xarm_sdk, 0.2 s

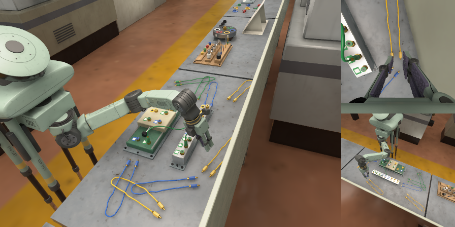R 865 158 160, 28 13 -95, 92 -33 23, 24. Base. Camera 1082 -490 893, -38 68 -63, 90 42 -9
arm.set_servo_cartesian([865.1, 158.0, 159.8, 166.5, -12.2, 73.2])
arm.set_gripper_position(170)
base.move(0.0, 0.0, 0.0)

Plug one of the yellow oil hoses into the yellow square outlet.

arm.set_servo_cartesian([873.2, 155.5, 147.8, 167.0, -8.1, 73.1])
base.move(-0.2, -0.2, 0.0)
